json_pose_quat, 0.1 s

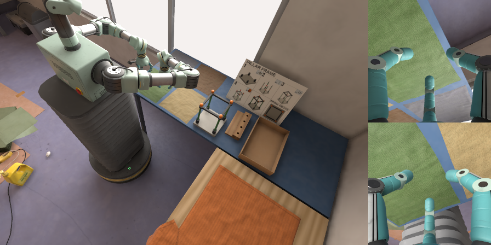R 429 -189 866, 0 0 -100, -88 -48 0, 59, tips 0 -38 146, 33 19 147, -32 19 147. L 427 7 864, 0 0 -100, 1 100 0, 60, tips 0 38 147, 32 -19 146, -33 -19 146. Base. Camera -296 -799 1875, 46 26 -85, 59 -81 7
{"right": {"position": [0.429, -0.189, 0.866], "rotation": [0.001, 0.861, -0.509, -0.002], "gripper": 0.059, "thumb": [0.000, -0.038, 0.146], "index": [0.033, 0.019, 0.147], "middle": [-0.032, 0.019, 0.147]}, "left": {"position": [0.427, 0.007, 0.864], "rotation": [0.001, 0.003, 1.000, -0.001], "gripper": 0.060, "thumb": [0.000, 0.038, 0.147], "index": [0.032, -0.019, 0.146], "middle": [-0.033, -0.019, 0.146]}, "base": [0.000, 0.000, 0.000]}

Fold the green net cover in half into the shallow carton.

{"right": {"position": [0.429, -0.184, 0.836], "rotation": [-0.001, 0.866, -0.499, -0.002], "middle": [-0.033, 0.019, 0.147]}, "left": {"position": [0.427, 0.007, 0.837], "rotation": [0.000, -0.001, 1.000, 0.000], "index": [0.033, -0.019, 0.146]}}
